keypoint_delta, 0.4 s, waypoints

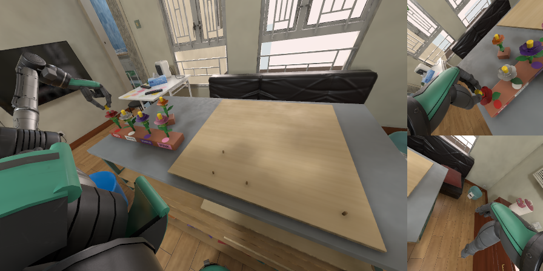R 498 81 -42, 0 100 0, 70 0 72, 96, tips 15 -12 123, 21 106 124, 4 106 125, -13 107 122, -28 104 102. L -476 203 552, 3 100 3, -62 4 -78, 8, tips 16 -34 124, 24 -57 126, 6 -57 125, -10 -42 59, -22 -40 54. Base. Head 45 30. Camera 1215, -10 62 77, 99 16 0

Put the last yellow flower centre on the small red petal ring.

R500500500 L499502501503500506493501494t500495498i499504499m500502499r500500500l500500500 B500500500
